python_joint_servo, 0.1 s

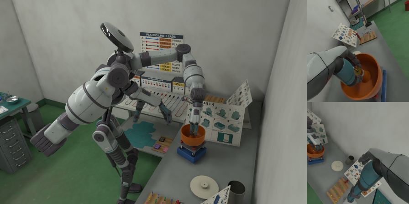R joints 123 111 -63 123 100 -92 14, 349 -579 574, 1 0 -100, 100 0 1, 119, tips 21 -14 152, 30 130 154, 6 130 155. L joints 114 20 -112 103 104 -33 -17, 573 -175 205, 0 0 -100, 2 100 0, 23, tips 22 -36 153, 34 -81 154, 9 -79 154. Torso joints 524. Base. Camera 460 -1360 1127, -11 86 -51, 99 11 -3
right.servo_j([2.150, 1.937, -1.099, 2.138, 1.752, -1.613, 0.236])
right.gripper.move(0.119)
right.move_thumb(0.021, -0.014, 0.152)
right.move_index(0.030, 0.130, 0.154)
right.move_middle(0.006, 0.130, 0.155)
left.servo_j([1.992, 0.348, -1.962, 1.800, 1.808, -0.572, -0.295])
left.gripper.move(0.023)
left.move_thumb(0.022, -0.036, 0.153)
left.move_index(0.034, -0.081, 0.154)
left.move_middle(0.009, -0.079, 0.154)
torso.move(0.524)
base.move(0.000, 0.000, 0.000)

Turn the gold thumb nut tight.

right.servo_j([2.150, 1.940, -1.100, 2.138, 1.753, -1.613, 0.234])
left.servo_j([2.033, 0.333, -2.007, 1.827, 1.733, -0.526, -0.130])
left.gripper.move(0.024)
left.move_thumb(0.022, -0.035, 0.153)
left.move_middle(0.009, -0.080, 0.154)
